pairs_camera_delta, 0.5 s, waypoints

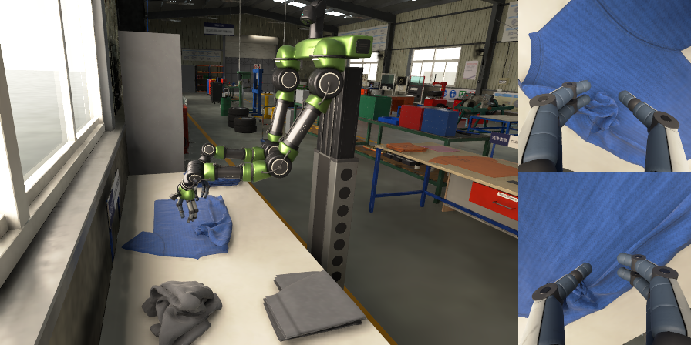R -303 124 1781, -3 96 29, 46 -24 86, 35, tips 0 -27 146, 12 26 146, -12 25 146. L -322 197 1531, -3 96 28, -74 -21 63, 39, tips 0 29 145, 12 -28 146, -12 -28 147. Base. Camera 746, 3 -96 -28

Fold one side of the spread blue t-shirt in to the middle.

R: position x=+39 y=+54 z=-96 rotation rx=+0.7 ry=-27.6 rz=-8.3 grip=+1 thumb thumb_x=+0 thumb_y=+0 thumb_z=+0 index index_x=+0 index_y=+0 index_z=+0 middle middle_x=+0 middle_y=+0 middle_z=+0 | L: position x=+46 y=+11 z=+50 rotation rx=-0.6 ry=+25.4 rz=+7.1 grip=+1 thumb thumb_x=+0 thumb_y=+0 thumb_z=+0 index index_x=+0 index_y=+0 index_z=+0 middle middle_x=+0 middle_y=+0 middle_z=+0 | base forward=+0 left=+0 turn_left=+0.0
